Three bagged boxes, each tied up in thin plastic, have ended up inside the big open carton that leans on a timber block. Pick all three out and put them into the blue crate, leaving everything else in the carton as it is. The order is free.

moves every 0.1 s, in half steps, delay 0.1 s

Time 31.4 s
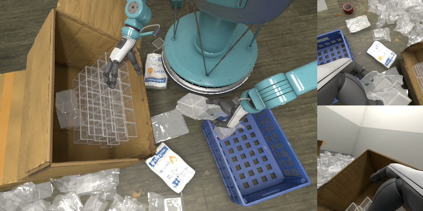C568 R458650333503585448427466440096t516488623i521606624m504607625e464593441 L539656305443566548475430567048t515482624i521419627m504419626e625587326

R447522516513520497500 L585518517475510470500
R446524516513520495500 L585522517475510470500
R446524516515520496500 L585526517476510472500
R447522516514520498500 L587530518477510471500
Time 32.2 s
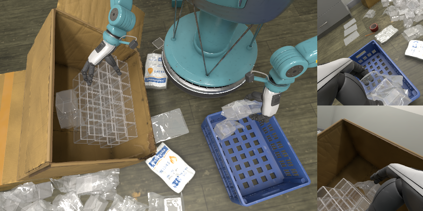C568 R435661341495594465411480459096t516488623i521606624m504607625e459595436 L577669311484596523465473590048t515483624i521420627m504419626e635575339

R446524511513518497500 L577544516479510474500
R445526508510516498500 L566556515482508478500
R444528506510514498500 L551572509486506484500
R443530499507512499500 L537586507490504488500e462542515
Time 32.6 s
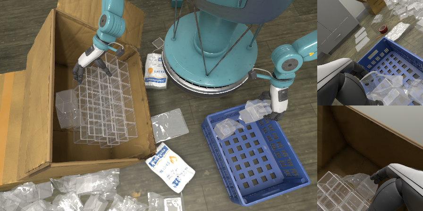C568 R423666343493596474406485469096t516488623i521606624m504607625e455596431 L592681314501599511468490594048t515483624i521420627m504419626e632577346

R443532494507510499500 L527598504493502492500t500474494i500507499e448556506
R442532491505508498500 L519606503495500496500e436564498
R447528490 L514610503497500496500
R456524490502504501500 L513610500
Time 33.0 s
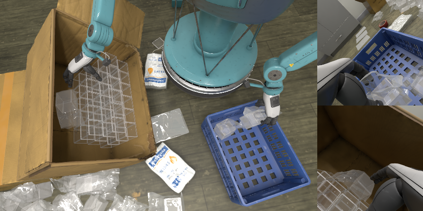C568 R411673341492597478404487474096t516488623i521606624m504607625e451598424 L596703314505600506469495595048t515483624i521420626m505419626e619590346

R472516493 L513598502499500497500
R487506498 L511582501
L507562504
R500500500 L504542502
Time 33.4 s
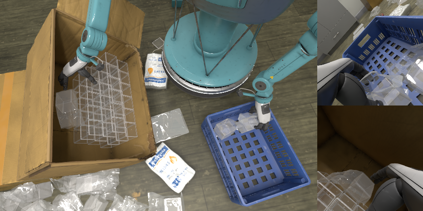C568 R407675341492597478404486475096t516488623i521606624m504607625e450599421 L598721315505600506469496595048t515483624i521420626m505419626e599602340

L504522500501500498500
L503510499
hold
hold
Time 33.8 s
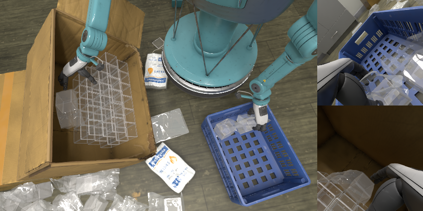C568 R407675341492597478404486475096t516488623i521606624m504607625e450599421 L598724314506600506469496595049t515483624i521420626m505419626e592604337

hold
Lt501474494i499506500m500520494
hold
L502500501
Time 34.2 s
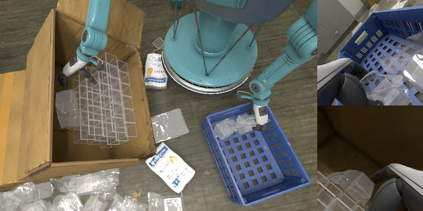C568 R407675341492597478404486475096t516488623i521606624m504607625e450599421 L598724315506600506469496595049t515483624i521419627m504419626e592604337

hold
L502500501
hold
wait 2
R475514492504500500500 Lt499487498i500503500m501510498
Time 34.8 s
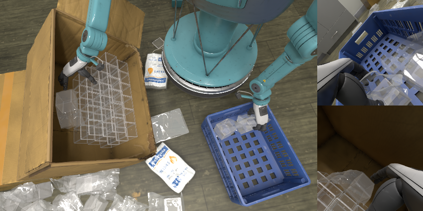C568 R407675341492597478404486475096t516488623i521606624m504607625e450599421 L598724315506600506469496595048t516483624i520419627m503419626e592604337

R447528481508500502500 Lt499500500i500501500m500501500
R430536475512500503500 Lt500501500i500499500m500499500
R428538474512500503500 Lt500501500i500498500m500499500
R430540475512502503500 Li500497500m500498500
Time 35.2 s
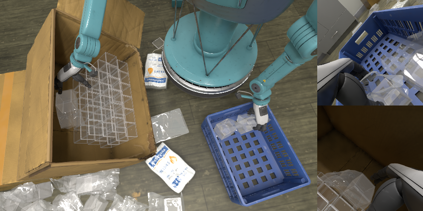C568 R396681337490598485404486474096t516488623i521606624m504607625e445600408 L598724315506600506469496595053t516486624i520418627m503417626e592604337

R437542478510502503500 Lt500501500i500497500m500498500
R454544484 Lt500509499i500494499m500492499
R473546491 Lt500515500i500490499m501487499
R487540496 Li500491499
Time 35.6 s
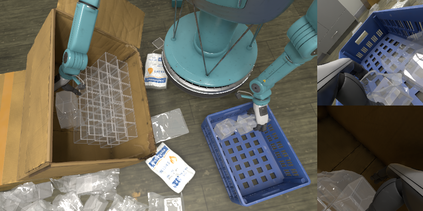C568 R384690333489599490404486474096t516488623i521606624m504607625e442598389 L598724315506600506469496595064t516491624i521413626m503411626e592604337

R491530496 Lm500496500
R496520498 Lt500502500m500501500
hold
hold
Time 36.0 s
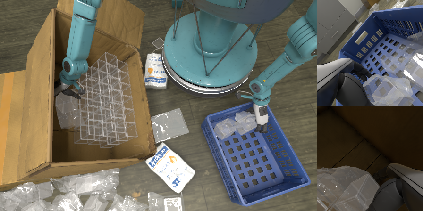C568 R383696332489599490404486474096t516488623i521606624m504607625e443595375 L598724315506600506469496595081t516501624i521405626m504405625e592604337

hold
hold
hold
hold
hold
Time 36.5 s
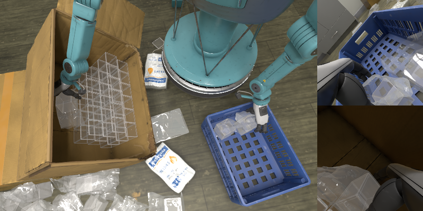C568 R383696332489599490404486474096t516488623i521606624m504607625e442595375 L598724315506600506469496595081t516501624i521405626m504405625e592604337

hold
hold
hold
hold
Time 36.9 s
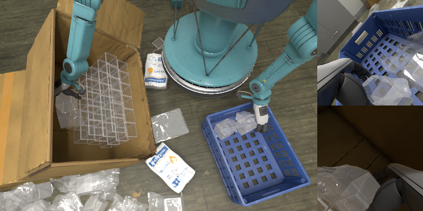C568 R383696332489599490404486474096t516488623i521606624m504607625e442595375 L598724315506600506469496595081t516501624i521405626m504405625e592604337

hold
hold
hold
hold
hold
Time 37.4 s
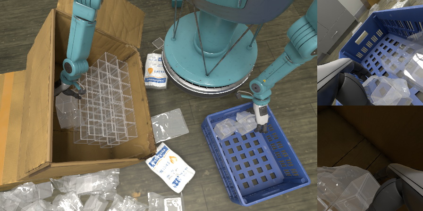C568 R383696332489599490404486474096t516488623i521606624m504607625e443595375 L598724315506600506469496595081t516501624i521405626m504405625e592604337

hold
hold
hold
hold
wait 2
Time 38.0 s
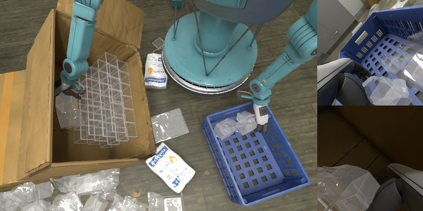C568 R383696332489599490404486474096t516488623i521606624m504607625e443595375 L598724315506600506469496595081t516501624i521405626m504405625e592604337

hold
Rt499509501i500496501m500495500
Ri500495501
Rt500508501i500495501m500495500
Rt500506500i500494500m500495500
Rt500501500i500495500m500495500
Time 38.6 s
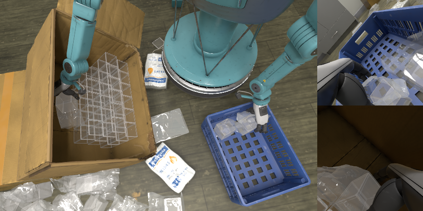C568 R383696332489599490404486474089t515497624i521600625m504601625e443595375 L598724315506600506469496595081t516501624i521405626m504405625e592604337

Ri500495500m500495500
Ri500495500m500495500
Ri500495500m500495500
Ri500495500m500495500
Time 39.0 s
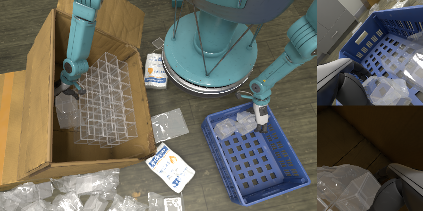C568 R383696332489599490404486474082t515497624i521593625m504594625e443595375 L598724315506600506469496595081t516501624i521405626m504405625e592604337

Ri500501500m500495500
Rt500506501i500498500m500499500
Rt500513502i500493501m500498500
Rt500520502i500488501m500496500
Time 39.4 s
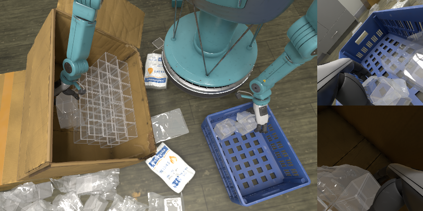C568 R383696332489599490404486474080t515497624i521592625m504592625e442595375 L598724315506600506469496595081t516501624i521405626m504405625e592604337

Rt501521501i500487501m500493500
Ri499487500
Rt501518500
hold
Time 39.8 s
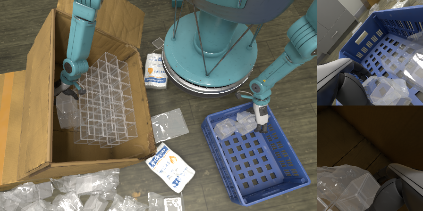C568 R383696332489599490404486474074t515501625i521590626m504591626e443595375 L598724315506600506469496595081t516501624i521405626m504405625e592604337

hold
hold
R504496495499498502500 L498482499t500499500i500501500m500502500
R503484499499500506500t500517500i500487500m500493499e513526560 L496460498t500498500m500501500
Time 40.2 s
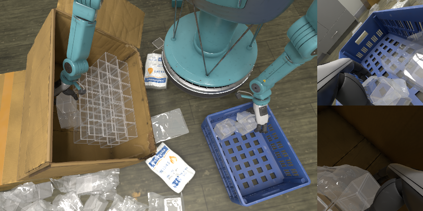C568 R383696332488599490405486473071t515503625i521589626m504590626e443596376 L598723315506600506469496595081t516501624i521406626m504406625e595603339

R498468504498500508500e518528578 L498436495t500499500m500501500
R496458505499500511500 L495422493t500498500i500501500m500501500
R505456503498500513500 L488418492502498505500t500490501i500506501m500504500
R516456503497500510500 L481420493506498510500t499499500i500502500m500502500
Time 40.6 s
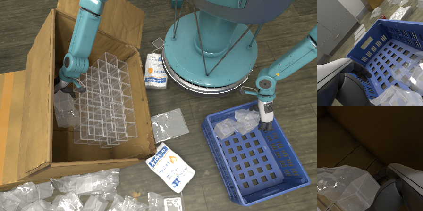C568 R383688332481598489406479474070t515503625i521587626m504589625e446600391 L597708313505600507468495595074t516497625i521408626m504408625e614593347

R530454506 L475426492511496514500t500495500i500503500m500502500e565452494
R543452508 L467430490514494518500t500504499i501498499m500499500
R556450509496496498500 L462434490517494520500
R563446513494490495500 L460438491518494522500
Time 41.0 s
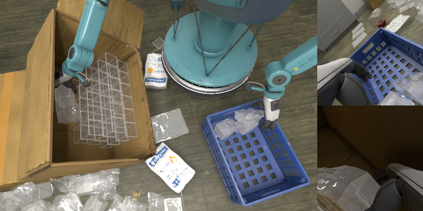C568 R392678334480597487406477473069t515503625i521587626m504588625e450602406 L590692312493598517466482592074t515497624i521409625m504408625e627584344

R573440516491486491500 L458440490520492523500t500501500
R580438515490484488500 L454444489520492523500e534470454
R583444507488482488500 L450448489520492523500e526476451
R586454502486480488500 L445454489520492523500
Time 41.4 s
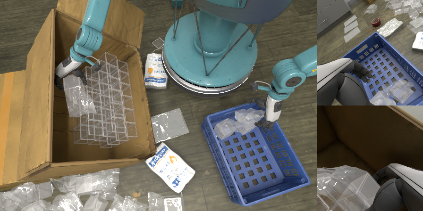C568 R408665337489597479408482464069t515503625i521587626m504588625e453599423 L580680310476593529465464587075t515498624i521408625m504408625e634577336

R589466495484478492500 L442458487520492523500
R591478487481476493500 L438464485520492523500
R593490479478474494500 L434468485520494523500
R595500475476472495500 L429472485519494525500
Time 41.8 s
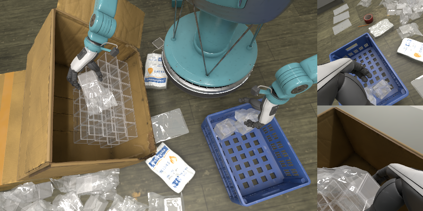C568 R428660334498594465415481452069t515504625i521587626m504588625e457597432 L566672308460582540468446578075t515498624i521408625m504408625e634577327

R596504473475472497500e548506510 L429474485520492523500
R596504473477472497500e555508505 L429474485520492523500
R596504472478472496500e558508500 L429474485518492522500
R595504471476470495500 L429474485518492522500
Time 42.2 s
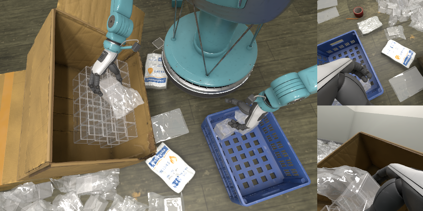C568 R449660327509586451426473439069t515504625i521587626m504588625e468598433 L550666305444568548474431568075t515498624i521408625m504408625e631580321

R595506471475470497500 L428474487520492523500
R595506471476472495500t502517500 L428476487520492523500e475518470
R583504476480476495500 L428476487520492523500
R562502482484482497500e560504474 L428474487518492522500
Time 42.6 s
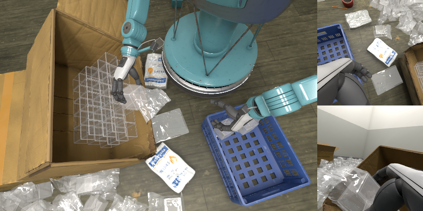C568 R468661321523577440438464430069t515504625i521587626m504588625e485600428 L534660303431550553483419556075t515498624i521408625m504408625e625584315

R537502489489488499500e532502485 L428474487518492522500
Re510502494 L428476487520492523500
L427476486520492523500
L428476487518492522500
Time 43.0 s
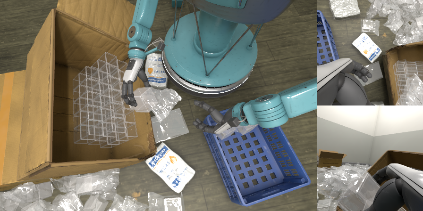C568 R473661319526574438442461429069t515504625i521587626m504588625e489600426 L518654300422530554495410543075t515498624i521408625m504408625e618590312

L438478490514494520500
L453484492513496515500
L473492496507498508500
L489496499503498504500
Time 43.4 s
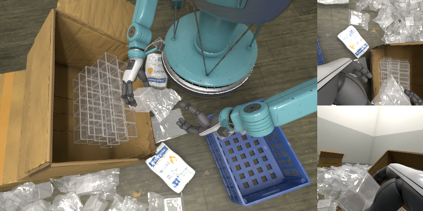C568 R473661319526574438441461429069t515504625i521587626m504588625e489600426 L508650298417516554504406535075t515498624i522408625m504408625e611594311

hold
L500500500
hold
L496502505t500495500i500506500m500505500
L480506514
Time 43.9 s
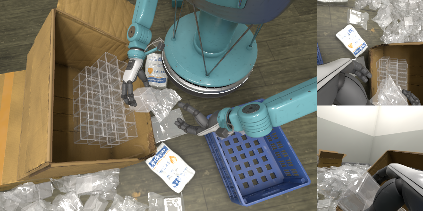C568 R473661319526574438441461429069t515504625i521587626m504588625e489600426 L507649299417516553504406534073t515497624i521409625m504409625e611594311

L463510526t500495500i500506500m500505500
L449512535t500495500i500506500m500505500
L447512539t500495500i500506500m500505500
L455510532t500495500i500505500m500505500
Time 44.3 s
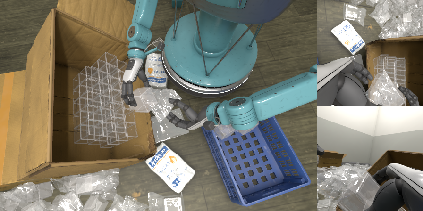C568 R473661319526574438441461429069t515504625i521587626m504588625e489600426 L498652305417516553504406534058t516490624i521418625m504416625e604599315

L469506523t500495500i500505500m500505500
L484504510t500496500i500505500m500505500
Lt500496500i500505500m500505500
Lt500496500i500505500m500505500
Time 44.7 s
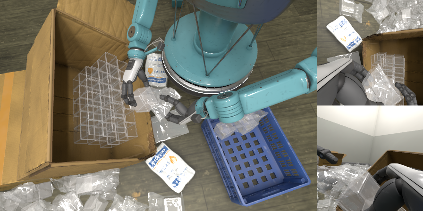C568 R473661319526574438441461429069t515504625i521587626m504588625e489600426 L494653308417516553504406534047t516485624i521424625m504422625e600601317

Lt500496500i500505500m500505500
Lt500496500i500504500m500505500
Lt500496500i500504500m500505500
Lt500496500i500505500m500505500
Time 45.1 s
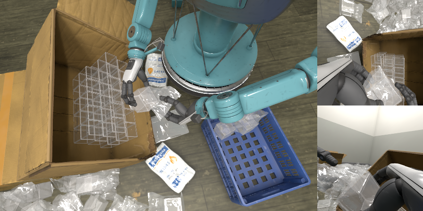C568 R473661319526574438441461429069t516504625i521587626m504588625e489600426 L494653308417516553504406534037t516480624i521429625m504429625e600601317

Rt500516499m500496500 Lt499496500i500505500m500505500
Lt499500500i500499500m500505500
Lt500493499i500505499m500502499
Lt501481496i499512497m500505498
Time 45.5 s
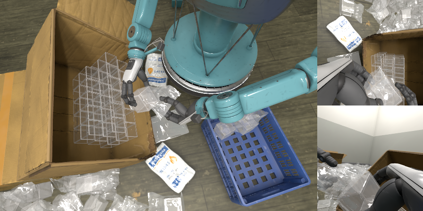C568 R473661319526574438441461429069t515504625i521587626m504588625e489600426 L494653308417516553504406534032t516479624i521431625m504432626e600601317

Lt502472491i499518494m500508496
R500500500 Li499517494m500509496
Lt501474492i499520494m501511497
Lt501475492m501511497
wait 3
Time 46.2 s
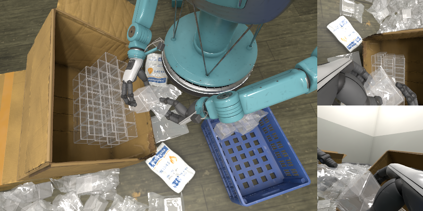C568 R473661319526574438441461429074t515501624i521589626m504590625e489600426 L494653308417516553504406534027t517475624i521433625m504433625e600601317

hold
L498498499
hold
L498498499
hold
Lt500474491i500518494
hold
Rt500512501i500491500m500495500
Rt500502500i500498500m500499500
Rt500501500i499500500m500501500
Rt500499500i500501500m500501500
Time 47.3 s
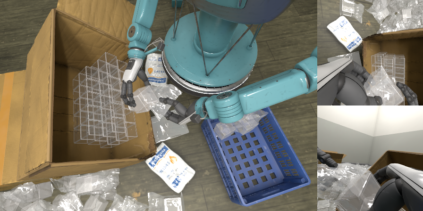C568 R473661319526574438441461429080t516498624i522593625m504593625e490600426 L494653308417516553503406534026t517475624i522433625m504433625e600601317

Rm500501500
Rt500498500i500501500m500501500 L500498500499500502500
Rt500494500i500505500m500507500
Rt500491499i499510500m500513500 L500500500
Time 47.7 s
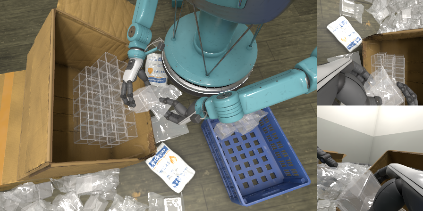C568 R473661319526574438441461429087t516495624i522596625m504597625e489600426 L493652308417516553504406535026t515475624i522434625m504433625e600601317

Ri499510499m501514500
Ri500506499m501506500 Lt501480494i499514495m500509496
Rm500499500 Lt501483495i499512496
Lm500508497
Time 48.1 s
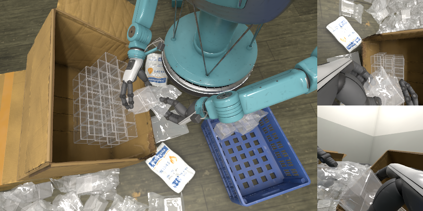C568 R473661319526574438441461429096t516488623i521606624m504609625e489600426 L493652308417516553504406535027t514475624i522434625m504433625e600601317

hold
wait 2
Lt502481496i499511497
hold
L503500499
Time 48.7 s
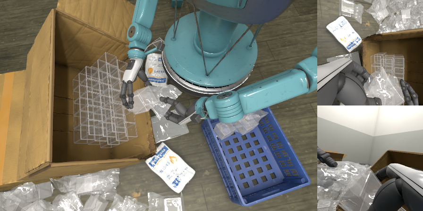C568 R473661319526574438441461429096t516488623i521606624m504606625e489600426 L493653308417516553504406535027t514476624i522434625m504433625e600601317

R497494505 L511498492498500499500
R496482513 L530492479497502496500
R490472524 L554490467495504493500t503481495
R486462533 L577490457492506489500
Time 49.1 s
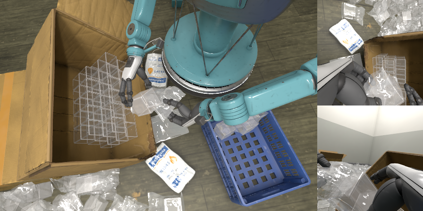C568 R472657323526574438441461429096t516488623i521606624m504606625e486599431 L502651303418521554501407538027t514476624i522434625m504433625e605598314

R481456538502504501500 L592496458490510484500
R477456538503506499500 L600506464486514478500e560450460
R473458538504510500500 L604514471484516474500
R468462538506512501500 L604518475483516471500
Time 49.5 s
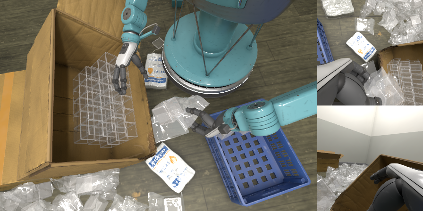C568 R467649330523575439438463431096t516488623i521606624m504606625e478593442 L521653296427537558492412546027t515476624i522434625m504433625e617588307

R466462537506516501500 L602520474481516471500
R464462538506516501500 L602522474481518471500t503478494i499514496m501509497
R464464538508516502500e485470535 L601524476482518473500t503481495i499512497m501508498
R464464536508518502500e489470532 L600528478482516473500
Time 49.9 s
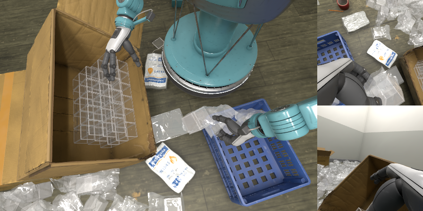C568 R459641339516579441431466436096t516488623i521606624m504606625e472587450 L543658291445559559481422559027t515476624i522434625m504433625e626579303

R468466533506516501500e489472526 L598532477482516473500i499512496m500508497
R472472529506512501500e491476522 L598534477483516471500
R480482519504510500500e495484515 L596536478483516471500
R491492509 L596540478482514473500
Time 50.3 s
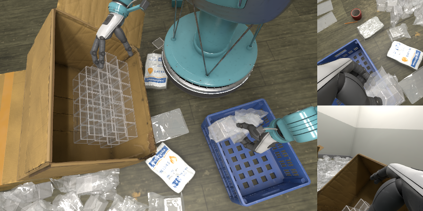C568 R453635345510581443425469442096t516488623i521606624m504606625e470581455 L565666286465575556474435571027t515476624i521434625m504434625e631572301

L590544480483514476500t503479494
R500500500 L579554483486512478500t503476493i499514496m500508497
L565566485489510481500t503474491i499516494m500509496
L548580488491508487500t504473491i499517494m500510496
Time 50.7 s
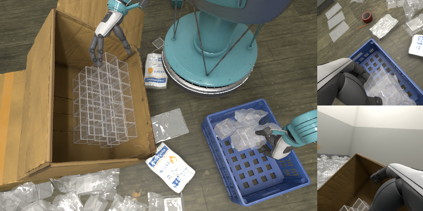C568 R453635345510581443425469442096t516488623i521606624m504606625e470581456 L583678282482585550471447580026t516475624i521434625m504434625e631573303

L535592493493504492500m501510496
L522602495495502496500
L515606496497502496500
L511606496e420566505
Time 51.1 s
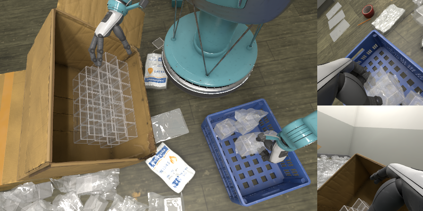C568 R453635345510581443425469442096t516488623i521606624m504606625e470581456 L589699281487587548471451582026t516475624i522434625m504434625e620587308

L511598496496500498500e410560498
L509582495e409550495
L507564499499500497500
L503544499
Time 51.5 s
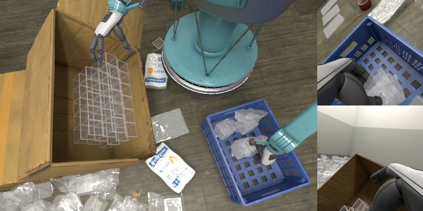C568 R453635345510581443425469442096t516488623i521606624m504606625e470581456 L590717280488587547472451582026t516475624i522434625m504434625e601598306

L504526497
L504512497498500499500
Lt502479493i499514495m500508497
L500502500498500499500t501482495i499512497m500507498
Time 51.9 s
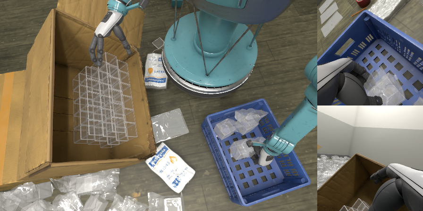C568 R453635345510581443425468442096t516488623i521606624m504606625e470581456 L590720280488587547471452583026t516475624i522434625m504434625e592600306

L500500500
hold
hold
hold
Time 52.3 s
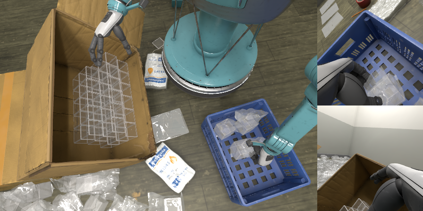C568 R453635345510581443425469442096t516488623i521606624m504606625e470581456 L590720280488588546471452583027t516475624i522434626m504434625e593600306

hold
hold
L501502503
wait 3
Lt501489498i499507498m500504499
Lt500498500i500501500m500501500
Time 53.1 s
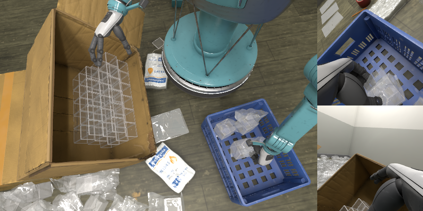C568 R453635345510581443425469442096t516488623i521606624m504606625e470581456 L590721280488588546471452583027t516475624i522434626m504434625e592600306

Lt500501500i500499500m500499500
Lt500501500i500498500m500498500
Lt500501500i500498500m500498500
Lt500502500i500497500m500497500
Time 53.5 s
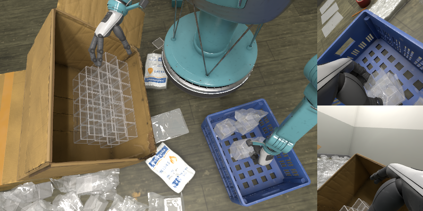C568 R453635345510581443425469442096t516488623i521606624m504606625e470581456 L590721280488588546471452583031t516477624i522432626m504432626e592600306

Lt500507500i500492500m500492500
Lt500511500i500488500m500488500
Lt500508500
hold
